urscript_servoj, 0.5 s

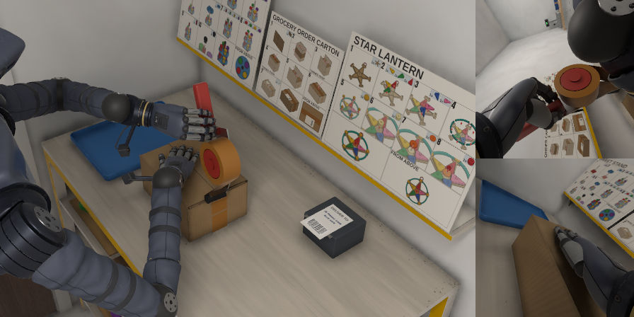R joints 36 10 -57 99 30 -52 7, 496 137 897, 19 29 -94, 52 78 34, 29, tips 56 104 74, 26 143 98, 5 153 102, -18 145 97, -40 123 85. L joints 57 41 -60 130 15 -48 -12, 545 25 1130, 94 -6 -34, -3 97 -24, 16, tips 17 -31 124, 22 -63 126, 4 -61 125, -13 -57 122, -27 -56 109. Torso joints 719. Base. Camera 29 -1054 1993, 38 68 -62, 88 -48 0
servoj([0.6222, 0.1778, -0.9887, 1.7288, 0.5301, -0.9095, 0.1243]) # right
rq_move(177) # right
set_thumb([0.056, 0.104, 0.074]) # right
set_index([0.026, 0.143, 0.098]) # right
set_middle([0.005, 0.153, 0.102]) # right
set_ring([-0.018, 0.145, 0.097]) # right
set_little([-0.040, 0.123, 0.085]) # right
servoj([0.9890, 0.7115, -1.0544, 2.2673, 0.2575, -0.8445, -0.2045]) # left
rq_move(213) # left
set_thumb([0.017, -0.031, 0.124]) # left
set_index([0.022, -0.063, 0.126]) # left
set_middle([0.004, -0.061, 0.125]) # left
set_ring([-0.013, -0.057, 0.122]) # left
set_little([-0.027, -0.056, 0.109]) # left
set_torso([0.719])
set_base([0.000, 0.000, 0.0000])

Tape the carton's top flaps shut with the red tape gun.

servoj([0.6343, 0.1700, -0.9981, 1.7098, 0.5422, -0.9336, 0.1193]) # right
rq_move(216) # right
set_index([0.029, 0.140, 0.101]) # right
set_middle([0.006, 0.145, 0.110]) # right
set_little([-0.040, 0.122, 0.086]) # right
servoj([0.8509, 0.9402, -0.9459, 2.2982, 0.2501, -0.5722, -0.1359]) # left
rq_move(253) # left
set_thumb([0.008, -0.064, 0.108]) # left
set_index([0.021, -0.044, 0.119]) # left
set_middle([0.004, -0.055, 0.123]) # left
set_ring([-0.011, -0.048, 0.118]) # left
set_base([0.000, 0.000, -0.0002])
